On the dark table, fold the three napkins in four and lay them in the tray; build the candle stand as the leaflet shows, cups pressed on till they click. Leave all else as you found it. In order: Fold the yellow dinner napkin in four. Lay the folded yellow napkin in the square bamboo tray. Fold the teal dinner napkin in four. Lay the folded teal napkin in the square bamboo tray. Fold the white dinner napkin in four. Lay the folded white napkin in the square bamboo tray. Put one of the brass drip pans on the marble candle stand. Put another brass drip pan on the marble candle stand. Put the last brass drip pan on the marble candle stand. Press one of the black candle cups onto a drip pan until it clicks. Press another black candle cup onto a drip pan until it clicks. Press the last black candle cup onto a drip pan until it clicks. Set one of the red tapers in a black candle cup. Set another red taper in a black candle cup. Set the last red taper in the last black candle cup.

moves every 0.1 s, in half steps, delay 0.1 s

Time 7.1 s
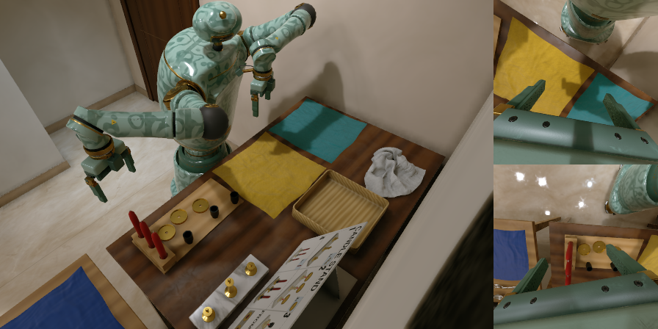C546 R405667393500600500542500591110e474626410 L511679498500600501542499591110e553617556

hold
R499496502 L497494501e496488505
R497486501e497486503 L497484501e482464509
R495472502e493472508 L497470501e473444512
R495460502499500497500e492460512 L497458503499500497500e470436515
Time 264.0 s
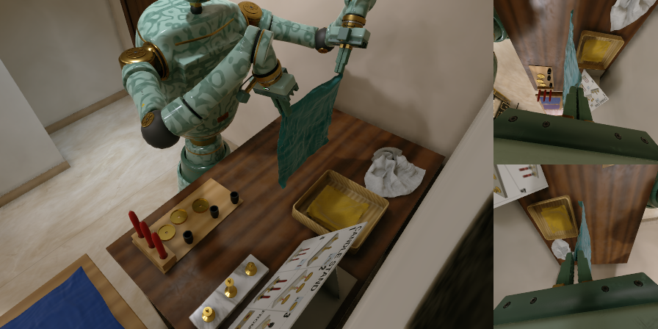C546 R525629421537592512428520567008e447618393 L569628471475582448572481434001e574636548

hold
hold
hold
hold
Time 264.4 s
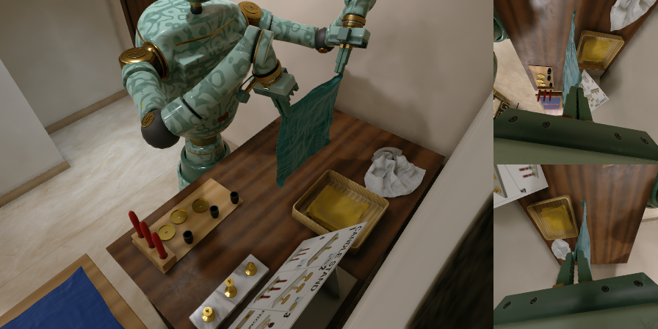C546 R525629421537592512428520567008e447618393 L569628471475582448572481434001e574636548

hold
hold
hold
hold
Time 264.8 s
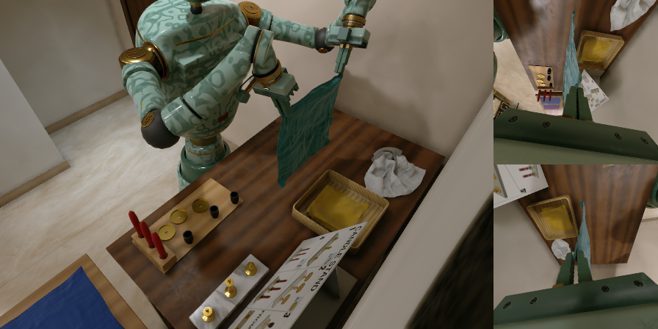C546 R525629421537592512428520567008e447618393 L569628471475582448572481434001e574636548

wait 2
R499500499 L500500500
R503506494 L506506497499500501500
R508516490 L510516493496502504500
R512532489 L515530492493502507500
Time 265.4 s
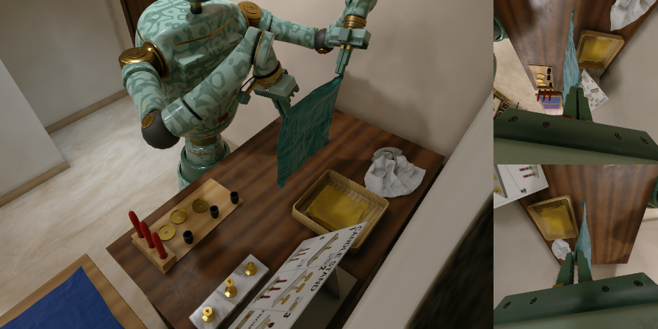C546 R525630420537592512428520566008e447618393 L570629470474581448572481434001e574637548

R512544486e507542505 L516542491490502509500
R506550492 L507548496490502509500
R496552501501500501500 L500552503492502510500e476558503
R482548513503500503500 L487548512e477550513
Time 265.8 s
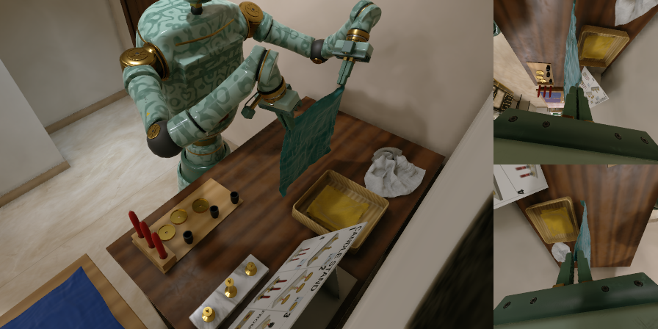C546 R527640418537592512428520567008e448626393 L572639469467575442572481434001e571647547

R472544523503500503500 L475544523503500503500e482540525
R465538530503500503500 L467538532506500503500
R462532532503500506500 L463532537
R462532535 L463532537503500503500
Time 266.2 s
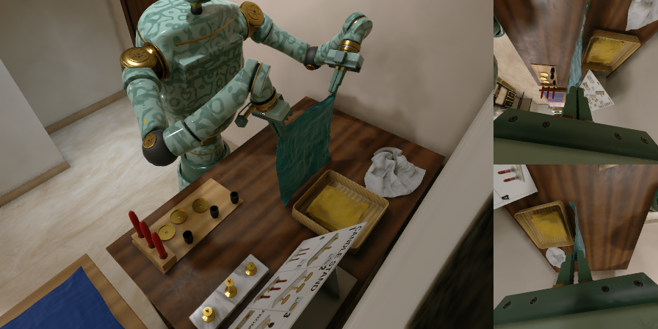C546 R522649423535593515428517567008e443633393 L567648474464574443573484433001e566657552

R462534532503500503500 L463534534504500504500
R465538530504500504500 L466538531
R466542528 L466540531504502502500e474530531
R467542530503500503500 L469540531506502503500
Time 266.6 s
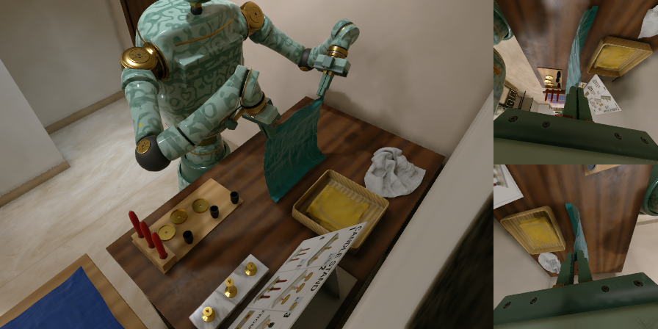C546 R514657430533593516427514567008e438637392 L559656480463574444573487433001e562663561

R468542530503500503500 L469542531
R466542528501500504500e480532505 L468542530504500502500
R466542528503500506500 L467542530504500502500
R466542528 L469542531504500504500
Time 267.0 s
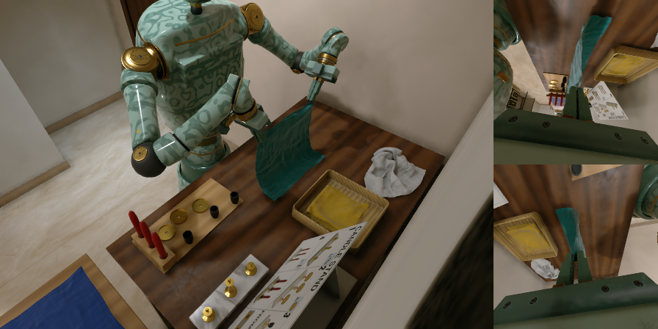C546 R507666436531593518427511567008e434643393 L552665487461575446573490433001e555670568

R467542530503500503500 L469542531e458528531
R467540530503500503500 L467540530504500502500e456528526
R466540528503500503500 L468542530
R469540525503500503500 L470540530504500502500
